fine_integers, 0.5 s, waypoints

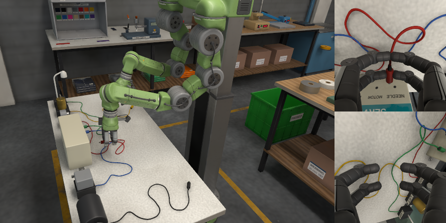R 404 -117 110, 38 11 -92, 83 40 39, 32, tips 18 -24 131, 18 24 131, -18 24 131, -18 -24 131. L 504 165 69, 9 -1 -100, 5 100 0, 0, tips 19 6 130, 18 -6 132, -18 -13 130, -18 11 130. Base. Camera 657 1135 795, -35 -79 -50, -92 38 5
40364,-11676,11003,15200,24008,4423,3228,1823,-2420,13104,1842,2408,13113,-1842,2408,13083,-1842,-2408,13098,50418,16522,6875,770,30470,-94,0,1870,617,12975,1842,-551,13163,-1842,-1276,12985,-1842,1139,12961,0,0,0

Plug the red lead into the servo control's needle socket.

35222,-17060,9749,22551,20140,2751,3207,1823,-2413,13105,1842,2418,13105,-1842,2447,13071,-1842,-2444,13089,53342,17140,5068,-847,31498,119,0,1870,-1157,11595,1842,2317,10582,-1842,1451,10972,-1842,-1503,10958,-3,-4,-1
